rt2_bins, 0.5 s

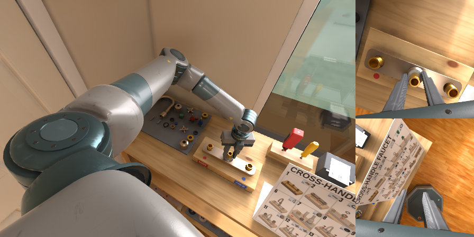R 463 -277 407, 0 0 -100, -82 -58 -1, 40. L 568 184 91, 0 1 -100, 70 -71 -1, 35. Base. Head 47 48. Camera 110 57 815, 45 49 -75, 73 -68 0

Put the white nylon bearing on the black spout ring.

0 128 128 128 128 128 128 176 128 129 128 128 128 128 166 128 128 128 128 128
